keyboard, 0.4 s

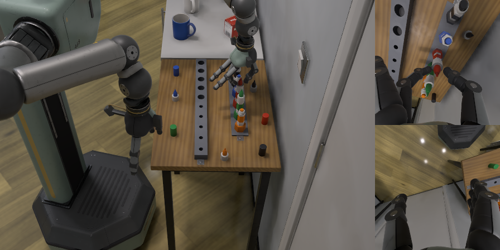R -127 895 764, 0 100 0, 25 0 97, 126, tips 0 -75 145, 23 74 147, 0 74 147, -23 74 147. L 183 1023 1188, -1 100 0, 96 1 27, 23, tips 0 21 145, 23 -103 129, 0 -20 146, -23 -102 129. Base. Camera 1156, -1 73 69, 100 1 0

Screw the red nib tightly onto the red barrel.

L> i1 q47
